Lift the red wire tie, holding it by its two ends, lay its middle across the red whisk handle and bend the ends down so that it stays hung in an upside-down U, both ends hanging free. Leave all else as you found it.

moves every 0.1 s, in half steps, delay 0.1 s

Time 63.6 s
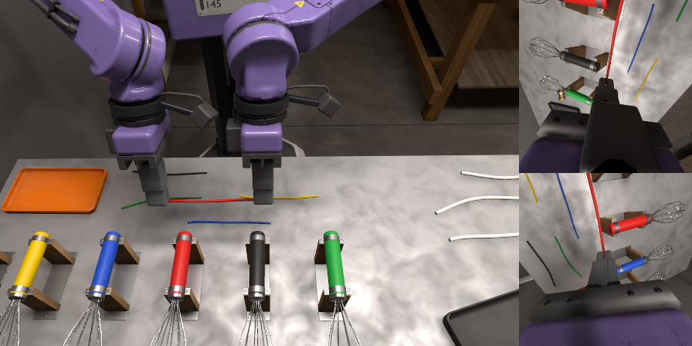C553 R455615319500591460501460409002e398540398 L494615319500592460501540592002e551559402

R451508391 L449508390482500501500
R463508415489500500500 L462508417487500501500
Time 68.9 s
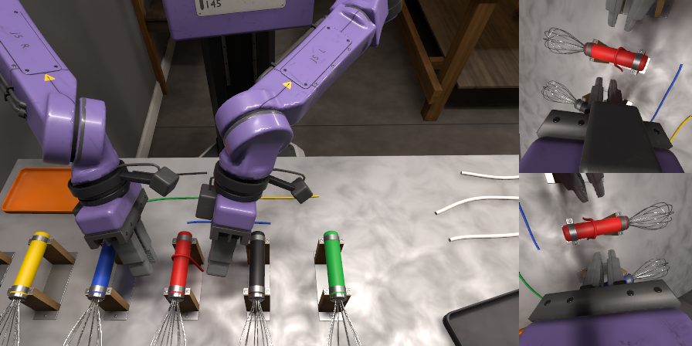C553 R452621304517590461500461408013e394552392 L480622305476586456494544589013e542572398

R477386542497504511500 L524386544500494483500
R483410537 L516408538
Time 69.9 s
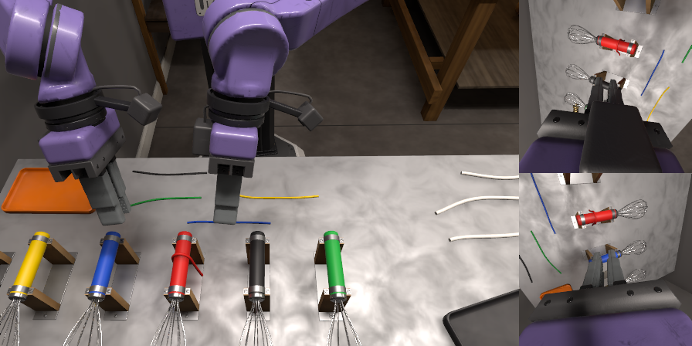C553 R449603311511591460500459409013e391543399 L484604312484588455495545589013e546559401

hold
hold
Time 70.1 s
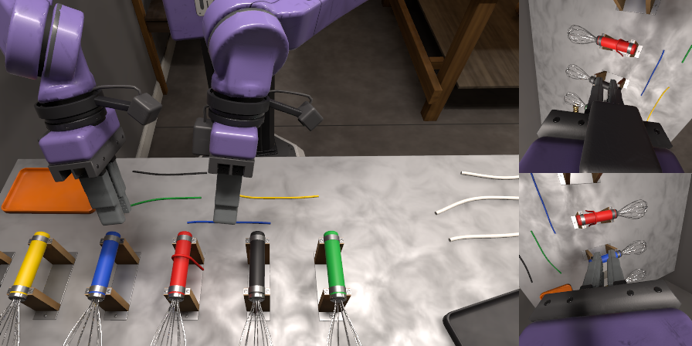C553 R449603311511591460500459409013e391543399 L484604311484588455495545589013e546559401

hold
hold
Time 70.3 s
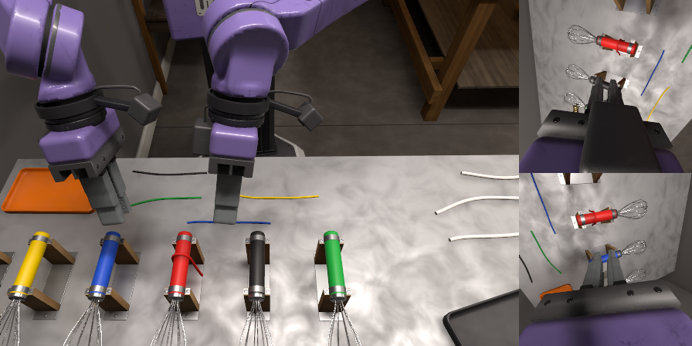C553 R449603311511591460500459409013e391543399 L484604311484588455495545589013e546559401

hold
hold
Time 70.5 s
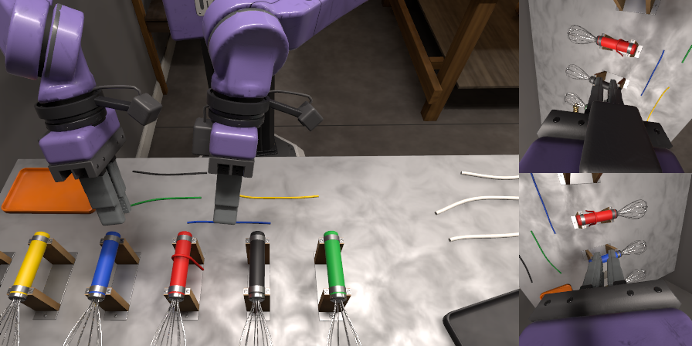C553 R449603311511591460500459409013e391543399 L484604312484588455495545589013e546559401

hold
hold
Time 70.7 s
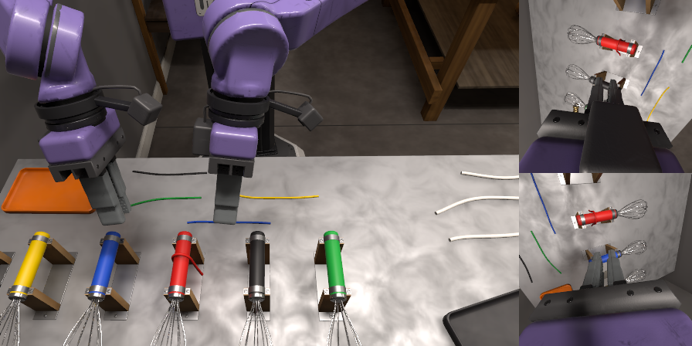C553 R449603311511591460500459409013e391543399 L484604312484588455495545589013e546559401

hold
hold
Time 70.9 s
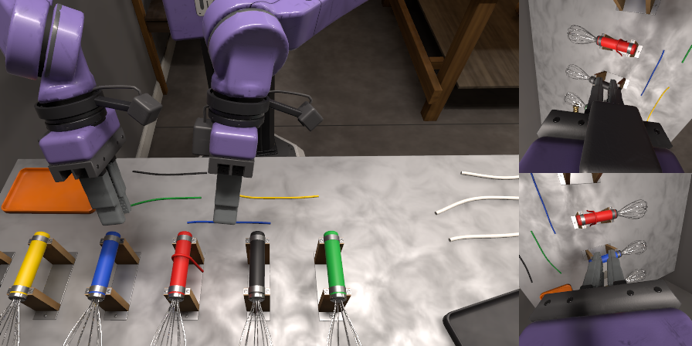C553 R449603311511591460500459409013e391543399 L484604312484588455495545589013e546559401

hold
hold
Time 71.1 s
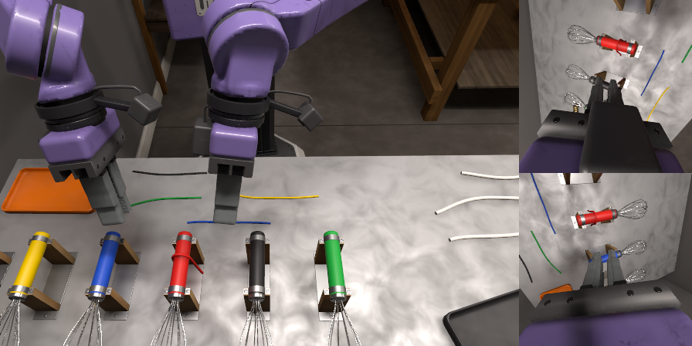C553 R449603311511591460500459409013e391543399 L484604312484588455495545589013e546559401

hold
hold
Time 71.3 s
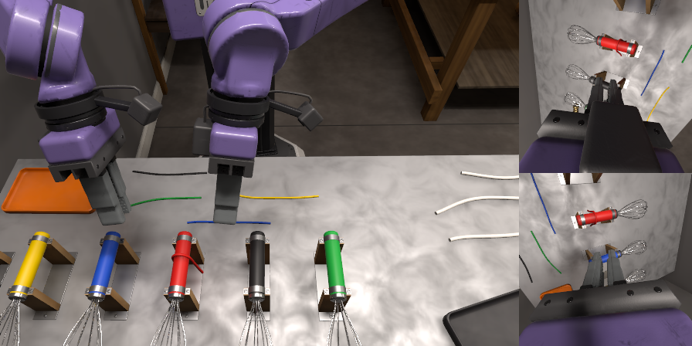C553 R449603311511591460500459409013e391543399 L484604312484588455495545589013e546559401

hold
hold
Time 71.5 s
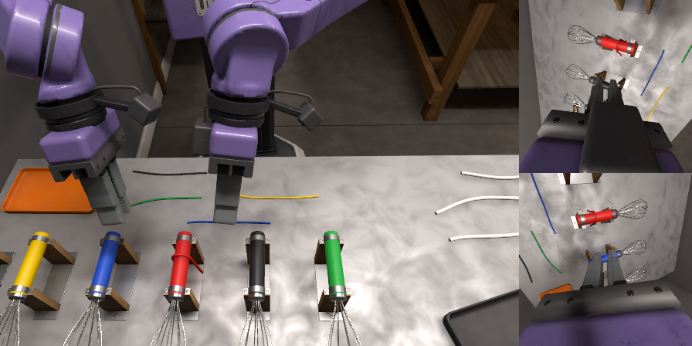C553 R449603311511591460500459409013e391543399 L484604312484588455495545589013e546559401

hold
hold
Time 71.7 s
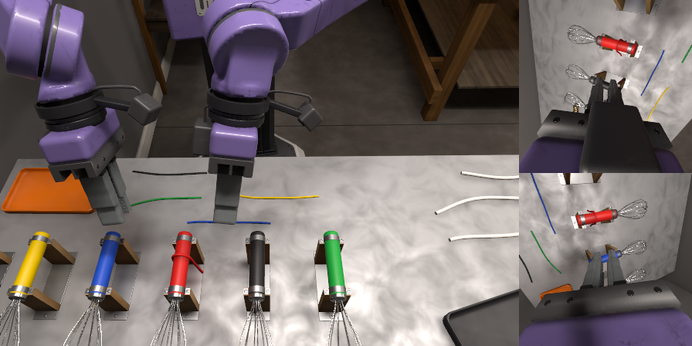C553 R449603311511591460500459409013e391543399 L484604312484588455495545589013e546559401

done
